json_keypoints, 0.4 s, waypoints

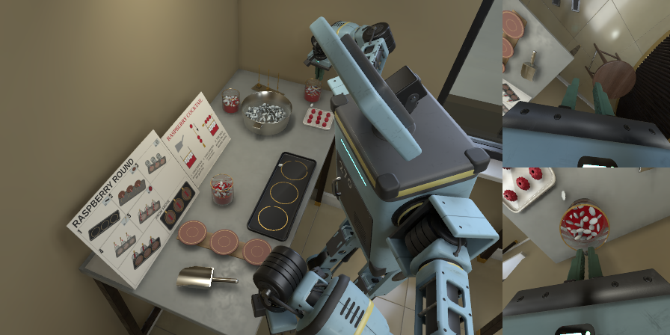R -103 -796 967, -12 -10 -99, 66 -75 -1, 8. L 415 332 1183, 0 0 -100, -1 100 0, 27. Base. Camera 529 609 1970, -15 -66 -74, -98 20 1
{"right": {"points": [-88.0, -784.5, 1085.5, -112.3, -785.4, 967.1, -93.6, -806.7, 966.8]}, "left": {"points": [415.0, 332.5, 1302.7, 414.9, 355.6, 1182.6, 415.3, 308.3, 1182.8]}, "base": [0.0, 0.0, 0.000]}

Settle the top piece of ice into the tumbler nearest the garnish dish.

{"right": {"points": [-64.5, -770.9, 1089.4, -88.4, -772.3, 971.0, -70.3, -792.8, 970.7]}, "left": {"points": [415.1, 332.5, 1302.6, 415.1, 355.6, 1182.5, 415.4, 308.3, 1182.8]}}
